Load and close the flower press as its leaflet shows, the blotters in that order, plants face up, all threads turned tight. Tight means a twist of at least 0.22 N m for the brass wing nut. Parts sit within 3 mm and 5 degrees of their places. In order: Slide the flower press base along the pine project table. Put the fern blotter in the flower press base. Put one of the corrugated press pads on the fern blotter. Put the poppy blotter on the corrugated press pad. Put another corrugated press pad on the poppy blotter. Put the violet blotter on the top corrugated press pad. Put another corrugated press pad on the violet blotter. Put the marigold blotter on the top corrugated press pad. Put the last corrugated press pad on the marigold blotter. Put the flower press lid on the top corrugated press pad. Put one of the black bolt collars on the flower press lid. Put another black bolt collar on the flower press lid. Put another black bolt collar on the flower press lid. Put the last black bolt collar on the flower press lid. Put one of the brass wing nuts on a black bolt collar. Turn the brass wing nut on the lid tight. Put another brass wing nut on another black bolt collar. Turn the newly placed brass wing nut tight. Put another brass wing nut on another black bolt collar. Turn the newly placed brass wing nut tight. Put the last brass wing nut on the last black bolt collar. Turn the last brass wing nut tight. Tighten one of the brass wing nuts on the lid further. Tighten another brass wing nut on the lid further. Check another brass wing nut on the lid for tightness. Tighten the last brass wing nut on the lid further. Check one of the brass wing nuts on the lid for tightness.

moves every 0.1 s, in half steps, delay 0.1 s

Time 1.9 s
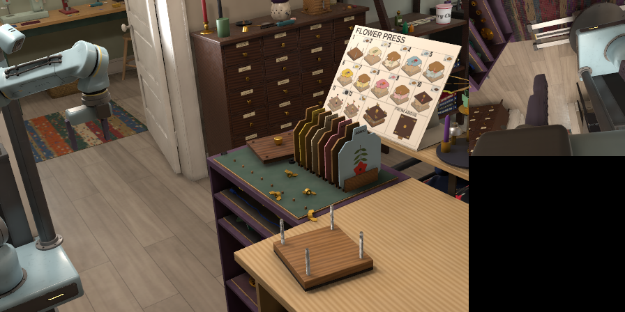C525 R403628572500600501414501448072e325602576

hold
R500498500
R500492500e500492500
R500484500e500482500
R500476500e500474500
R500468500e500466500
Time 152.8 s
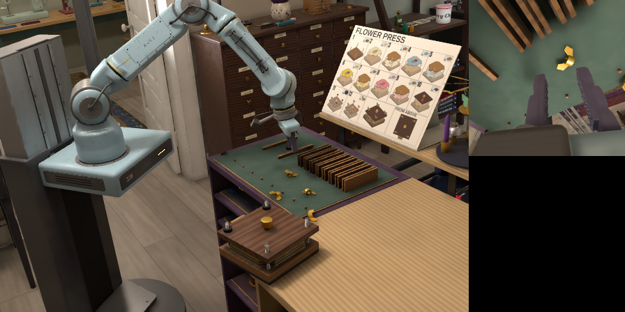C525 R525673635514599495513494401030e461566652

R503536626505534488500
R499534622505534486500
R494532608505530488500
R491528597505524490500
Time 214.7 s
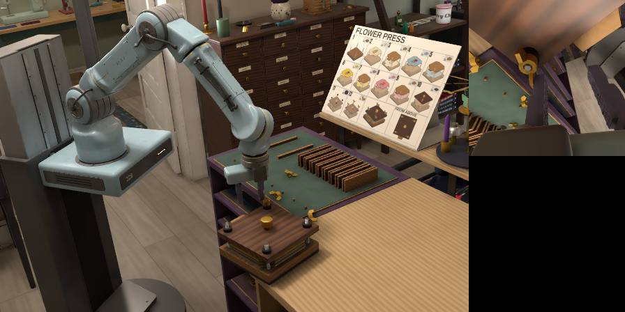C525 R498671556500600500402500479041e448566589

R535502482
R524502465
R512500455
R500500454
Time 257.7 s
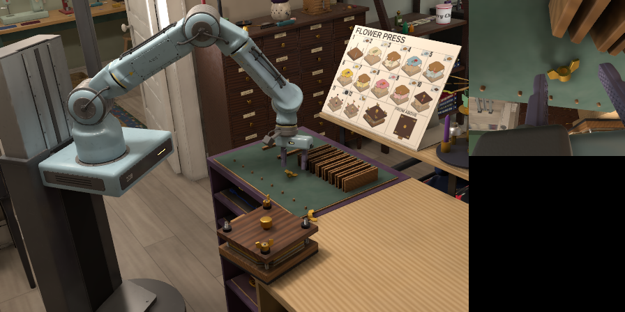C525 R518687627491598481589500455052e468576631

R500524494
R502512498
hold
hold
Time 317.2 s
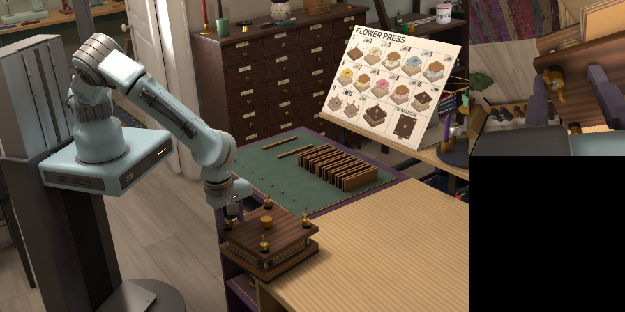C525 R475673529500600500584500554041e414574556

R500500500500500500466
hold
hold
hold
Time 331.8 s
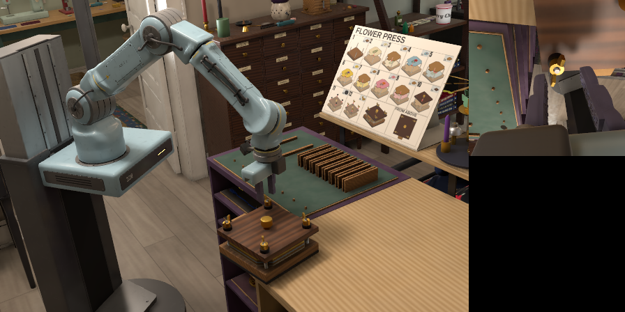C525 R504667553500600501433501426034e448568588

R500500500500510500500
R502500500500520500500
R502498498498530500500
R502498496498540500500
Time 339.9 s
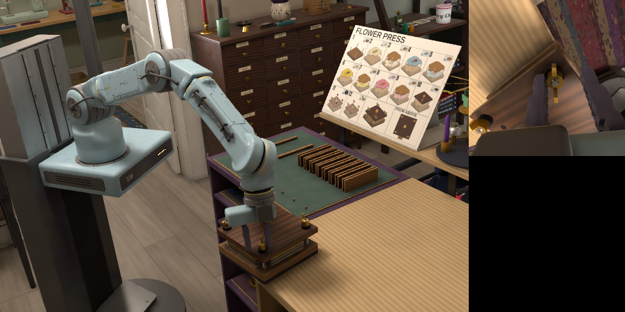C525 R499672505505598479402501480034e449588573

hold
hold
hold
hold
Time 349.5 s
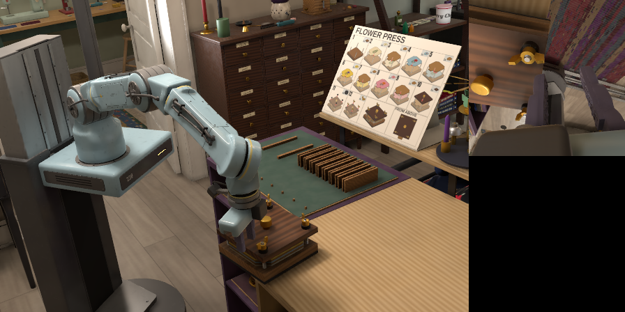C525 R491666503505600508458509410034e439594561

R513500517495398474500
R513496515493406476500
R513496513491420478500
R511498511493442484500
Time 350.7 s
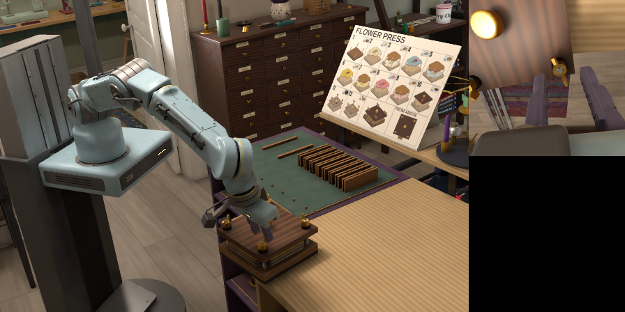C525 R495666508520597513559499419034e431590557

R504522494500504500500
R502512494
hold
hold
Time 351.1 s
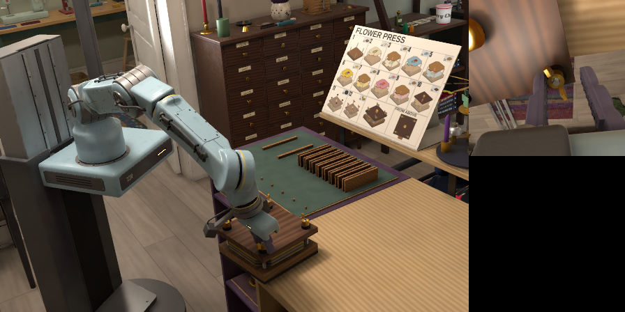C525 R496672507520597513554500416034e432594556

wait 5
R500500500500500500466
hold
hold
hold
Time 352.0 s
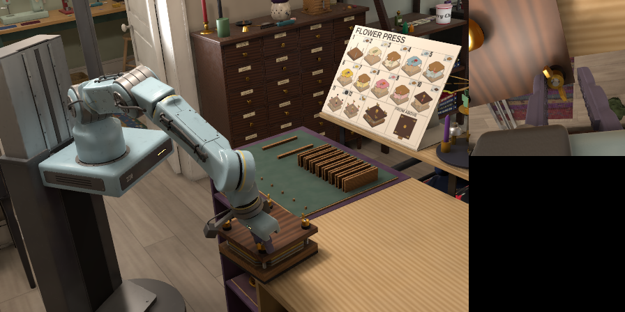C525 R496672507520597512554500416026e432594556

R498500500
hold
hold
hold
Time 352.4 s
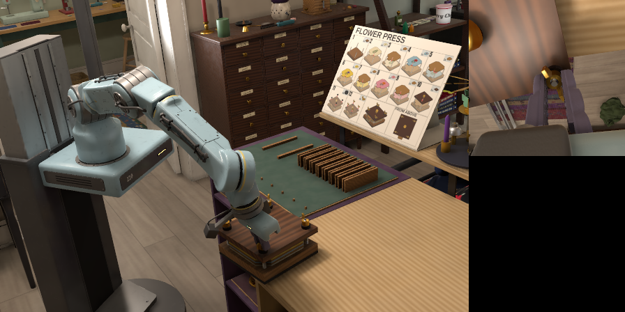C525 R496672507520597512554499416015e432594556

R498500502502512502500
R500500502502526502500
R500500504500532500500
R500500504500532500500
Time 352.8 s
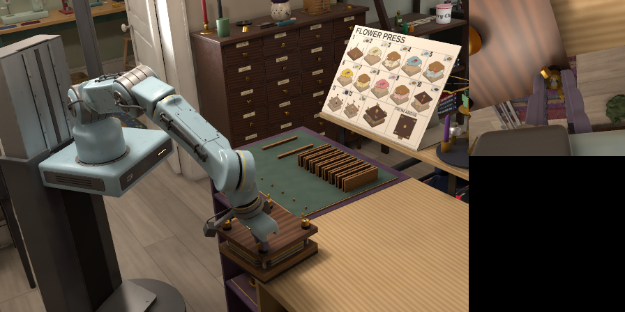C525 R496672507521597511546500411015e432593556

R500500504502532502500
R500500504502532502500
R500500504502520500500
hold
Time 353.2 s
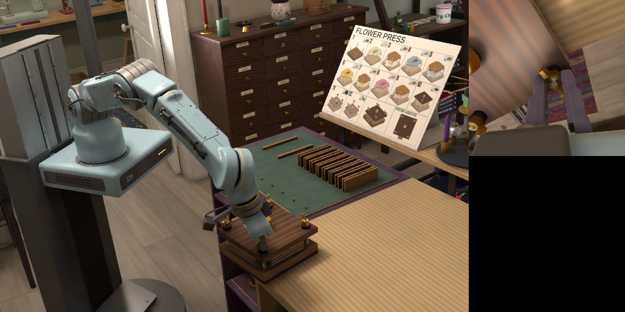C525 R497672507523597506525500403015e433590558

hold
R500500502500516500500
R500500502500528500500
R500500504502532502500
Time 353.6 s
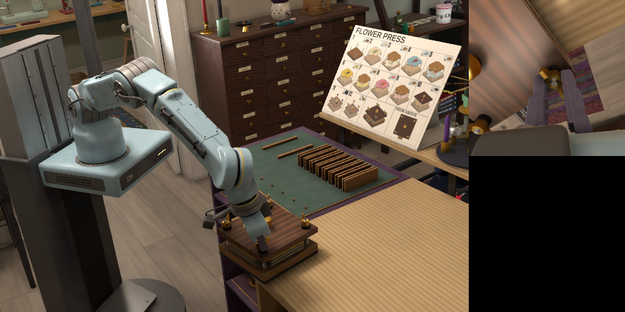C525 R497672507524597504519500402015e433589559

R500500504502534502500
R500500504500534500500
R500500502500532500500
R500500502502522500500
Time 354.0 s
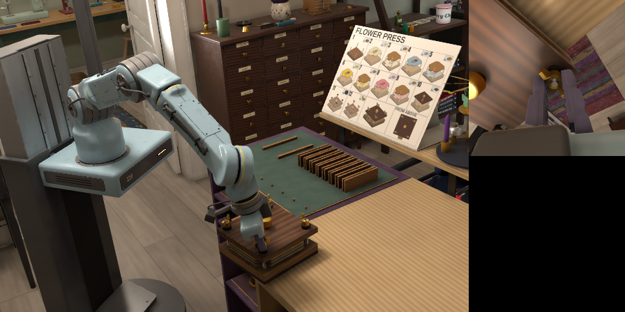C525 R497672507524597499496500400015e435587561

hold
hold
R500500502500516500500
R500500502500528502500
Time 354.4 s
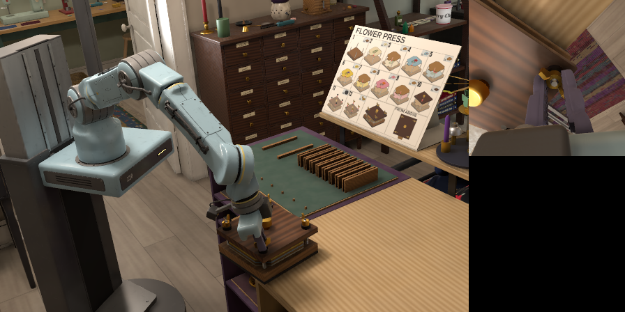C525 R497672507524597497487501401015e436586562

R500500502500532502500
R500500502500534500500
R500500502500534500500
R500500502500534500500
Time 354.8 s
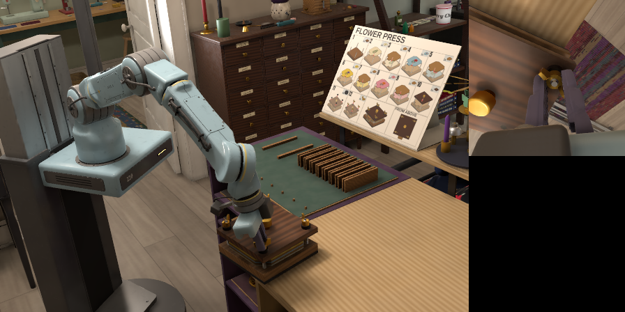C525 R498672507522597493468501405015e438585564

R500500502500522500500
R500500502500510500500
hold
hold
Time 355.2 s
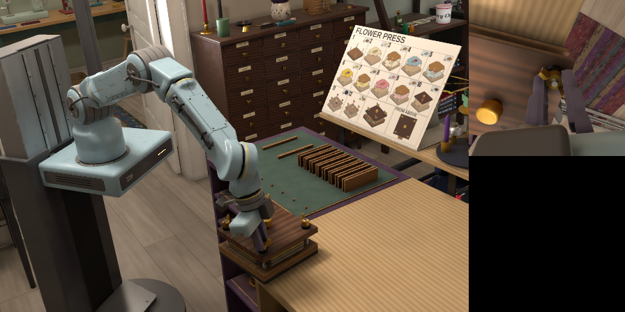C525 R498672507521597490455501410015e440584566

R500500502500514500500
R500500502500526500500
R500500502500530500500
R500500502500530500500
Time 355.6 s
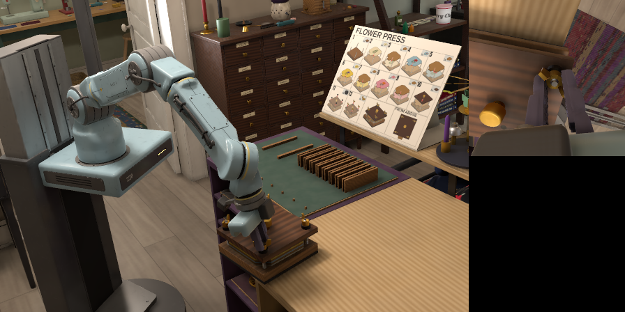C525 R498672506520597489449501414015e441584567

R500500502500520500500
hold
hold
R500500502500514500500
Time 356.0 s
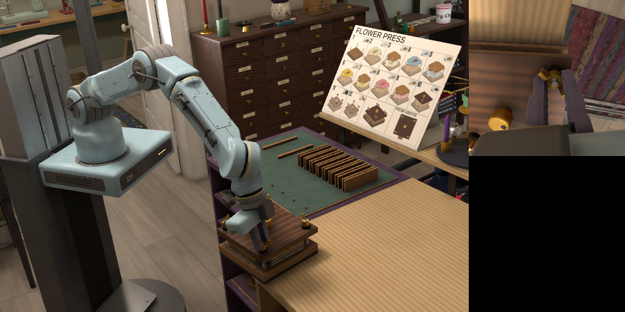C525 R498672506519597487439501421015e443584569

R500500502500522500500
R500500502500524500500
R500498502498524500500
hold
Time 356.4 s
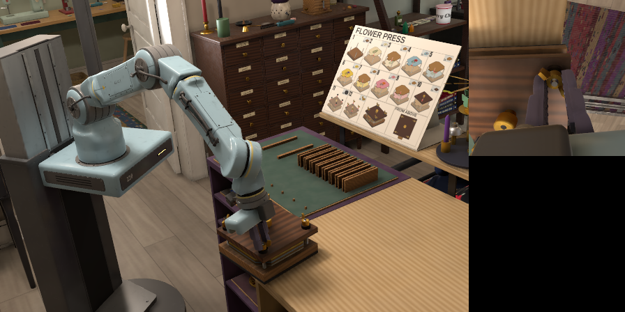C525 R498672506518597485431501428015e444584570

hold
R500498502500506500500
hold
hold
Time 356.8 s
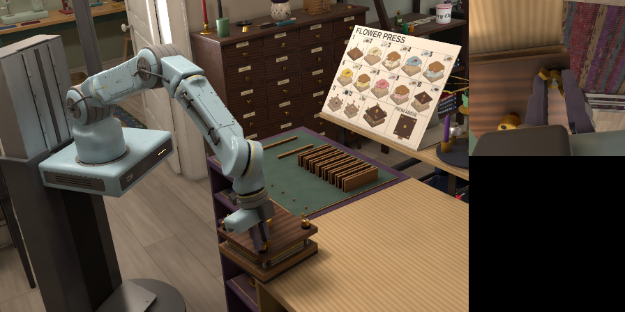C525 R499672506517597484427501432015e445584571

R500500502500512500500
R500500502500522502500
R500498502498526502500
R500498502498526500500
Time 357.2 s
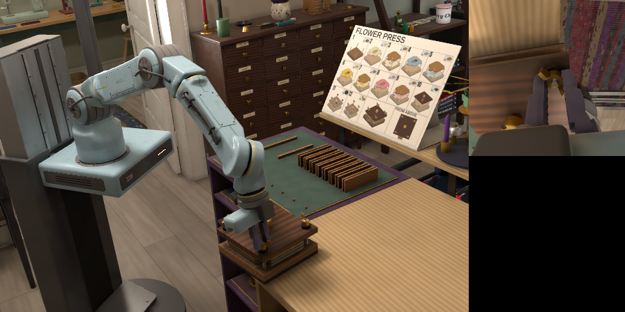C525 R499672506515597483423501437015e446585572

R500498502500522500500
R500500500500496500500
hold
hold
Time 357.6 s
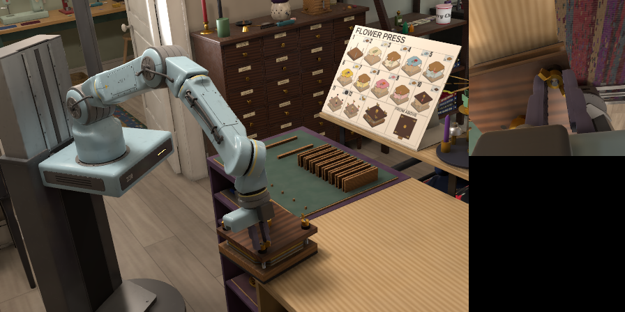C525 R498672506514598484419502441016e447585572

hold
hold
R502500500498504500514
hold
hold
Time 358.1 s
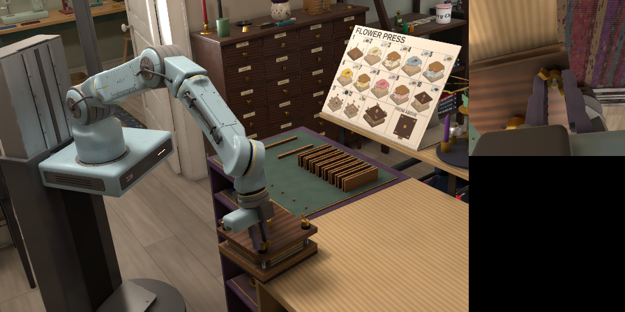C525 R498672506514598483420501440016e447585572

hold
hold
hold
R500488500500494500504
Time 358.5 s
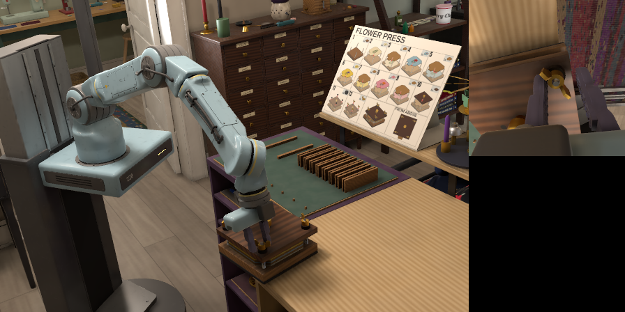C525 R499672506514597482419501441030e447585573

R500476502500488500500
R502466504500490500500
R504464504500494500500
R506476506498486504500
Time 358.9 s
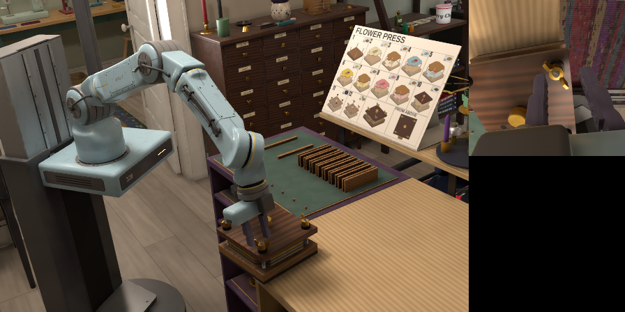C525 R499667506515597483423501436034e446582573

R511492511496470508500
R519502519493446514500
R525502527489424521500
R528500529487412525500
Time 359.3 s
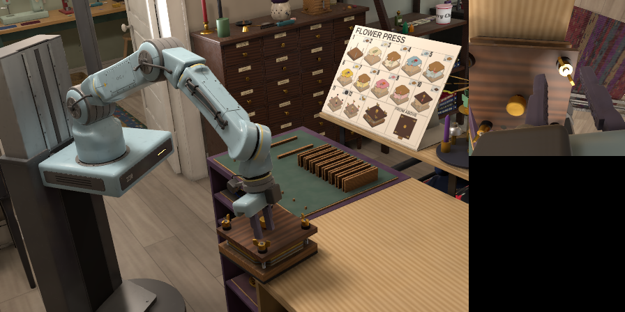C525 R502665510512598483447492416034e446581574

R528500531485406527500
R530502530487404527500
R530500530487404527500
R529502526490404529500
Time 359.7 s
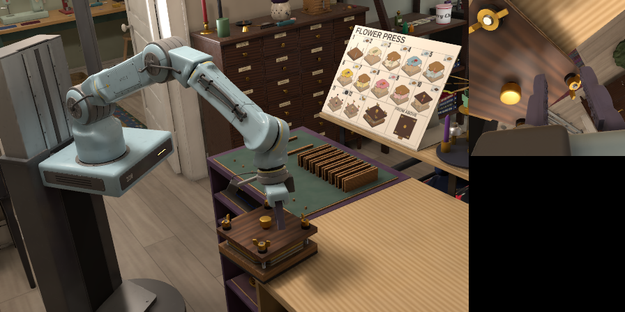C525 R508665516506598480517479404034e449582576

R527500527490406529500
R529502526490404531500
R527500527490408531500
R525500523492418528500
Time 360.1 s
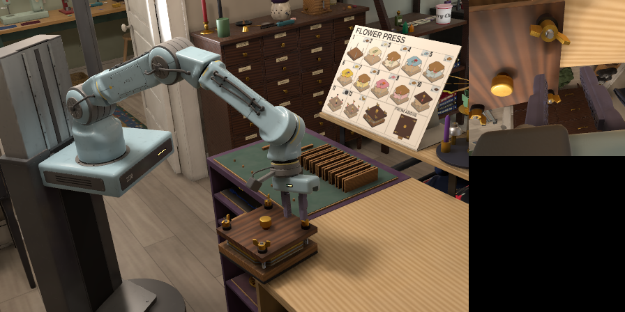C525 R514665522501596474579483441034e452584579

R521500519493430526500
R515500511495452518500
R510500507497472510500
R504498504498486504500
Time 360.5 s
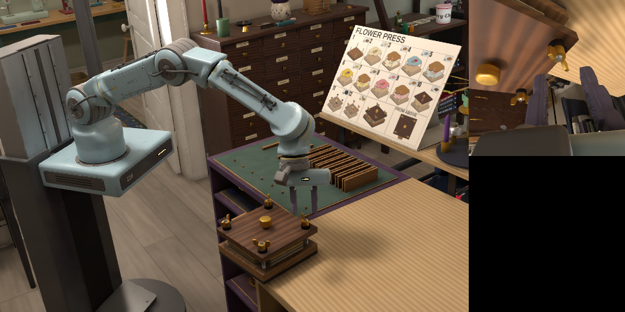C525 R518665526498595469598497483034e455586582

hold
hold
hold
R502520498
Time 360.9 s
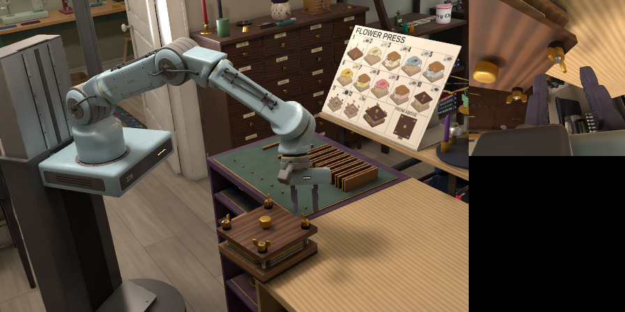C525 R519665526498595468599498487034e455586582

R504538498502500502500
R506538500
R508524500
R506510500
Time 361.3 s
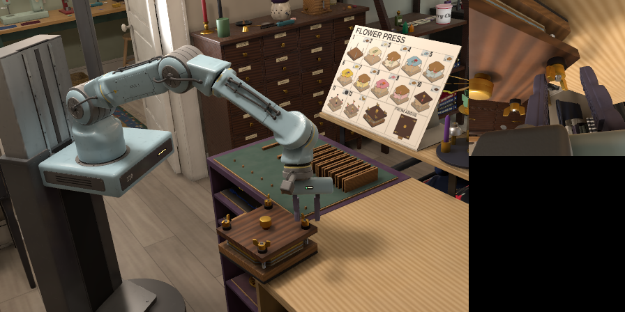C525 R520671526497595469599499487034e457591581

hold
hold
hold
R500500500500500500466
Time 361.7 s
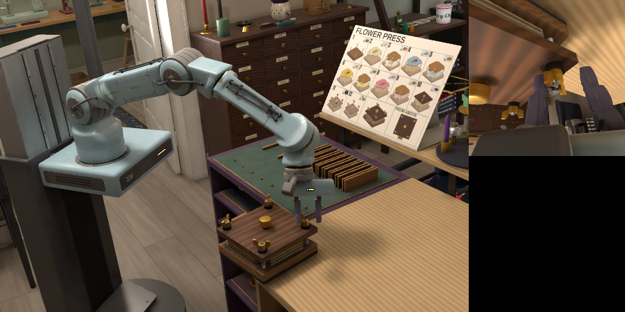C525 R520672526497595469599499487034e457592581

hold
hold
hold
hold
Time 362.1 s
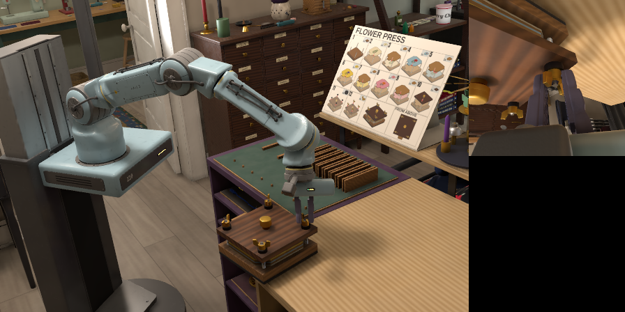C525 R520672526497595469599499487015e457592581

hold
hold
hold
R498500500500512500500
R498500502500526500500
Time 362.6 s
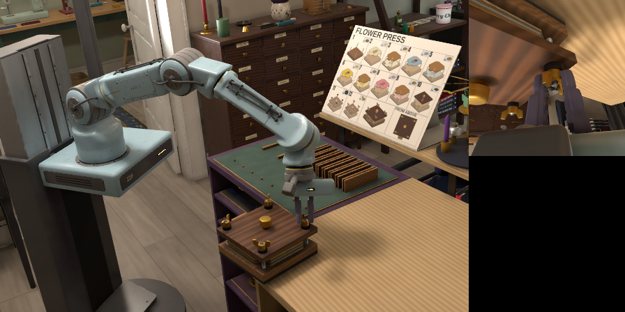C525 R520672526497595469599499487015e457592581

R498500502500532500500
R498500502500532500500
R498500502500532502500
R500500502500532502500
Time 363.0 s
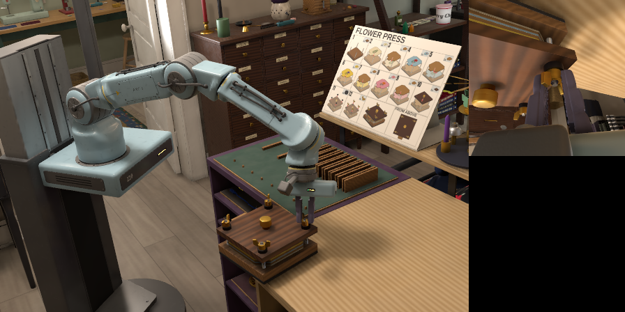C525 R520672526492595470595498468015e460596582

R500500504500522502500
R500500504500512502500
R500500500500498500500
hold
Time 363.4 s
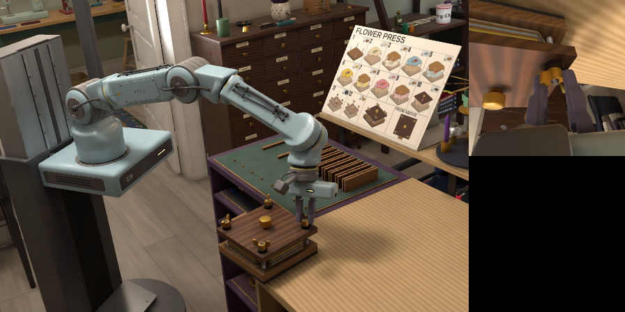C525 R520672526489595472590498457016e461598583

hold
hold
hold
R500500502500504502514
hold
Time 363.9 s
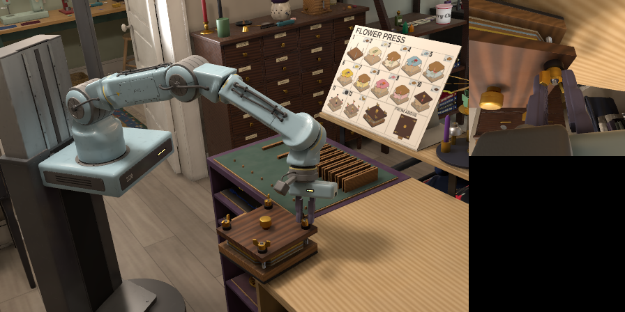C525 R520672526490595471591497460016e460597582

hold
hold
hold
hold
R500490502500494500504
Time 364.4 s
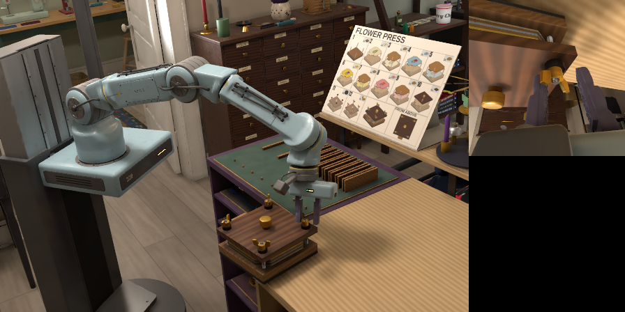C525 R520672526489595472591498458030e460598582

R498478502500490500500
R496468502498492500500
R494468500500498500500
R482478499504502500500
